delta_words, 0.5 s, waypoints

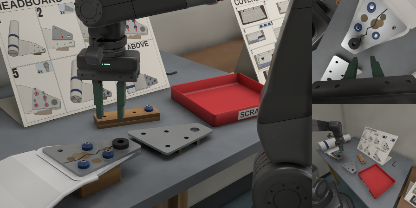R -86 420 916, 0 100 0, -99 0 10, 30. Base. Camera 530, 0 40 92, 100 -1 0

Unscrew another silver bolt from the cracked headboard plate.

R left 36 up 1 near 102 cw 57 B500500500
